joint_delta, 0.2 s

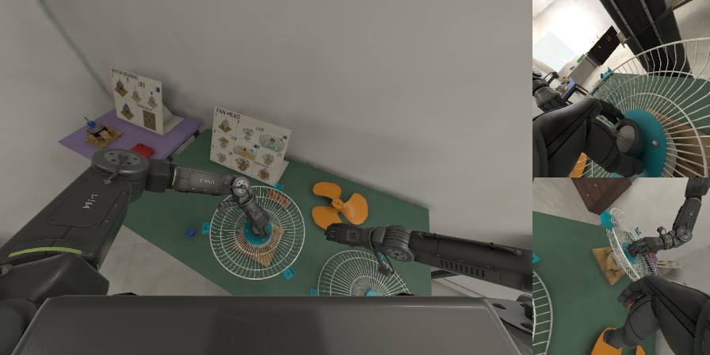R joints 33 80 -88 121 49 -10 -26, 313 -252 153, 26 -4 -97, 25 97 3, 46, tips 13 10 105, 17 69 105, 4 69 105, -11 69 102, -23 71 92. L joints 72 24 -119 87 -59 45 84, 359 32 134, 0 -3 -100, 72 69 -2, 62, tips 13 -2 104, 20 -76 106, 5 -76 105, -8 -34 55, -18 -33 50. Torso joints 869. Base. Head 0 54. Camera 126 -1 789, 58 0 -81, 0 -100 0

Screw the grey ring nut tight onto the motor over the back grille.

R501500499499502500498501t500500500i500500500m500500500r500500500l500500500 L543556404615453206808499t500500500i500500500m500500500r500500499l500500500 B500500500 E501500
